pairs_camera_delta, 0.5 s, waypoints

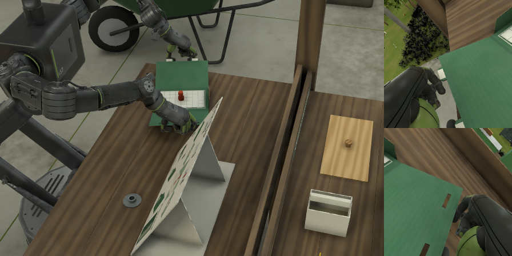R -44 15 1846, 4 76 65, 100 -2 -3, 27, tips 16 18 106, 16 76 107, 6 44 75, -10 40 66, -21 39 60. L -41 -257 2167, 4 76 65, -100 2 3, 28, tips 16 -17 107, 16 -76 107, 6 -43 75, -10 -40 66, -21 -39 59. Base. Camera 1248, -4 -76 -65

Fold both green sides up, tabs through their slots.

R: position x=-1 y=-57 z=+2 rotation rx=+3.8 ry=-0.1 rz=+0.2 grip=+1 thumb thumb_x=+0 thumb_y=-1 thumb_z=+0 index index_x=+0 index_y=-1 index_z=+0 middle middle_x=+0 middle_y=+0 middle_z=+0 ring ring_x=+0 ring_y=+0 ring_z=+0 little little_x=+1 little_y=+0 little_z=+0 | L: position x=+1 y=-5 z=-56 rotation rx=-4.4 ry=+0.3 rz=+0.0 grip=-1 thumb thumb_x=-1 thumb_y=-1 thumb_z=-1 index index_x=+0 index_y=+0 index_z=+0 middle middle_x=+0 middle_y=+0 middle_z=+0 ring ring_x=+0 ring_y=+0 ring_z=+0 little little_x=+0 little_y=+0 little_z=+0 | base forward=+0 left=+0 turn_left=+0.0
